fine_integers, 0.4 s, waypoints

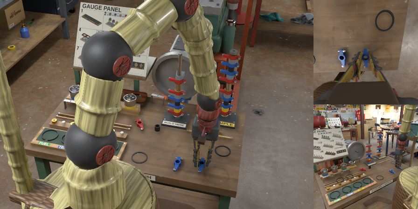R 453 -189 825, 0 0 -100, 15 -99 0, 25. Camera -550 -412 1806, 75 31 -59, 39 -92 2
45301,-18863,82482,-31326,-2345,-67,2494

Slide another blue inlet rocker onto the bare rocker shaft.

52436,-12984,94410,-31115,4264,-74,1592
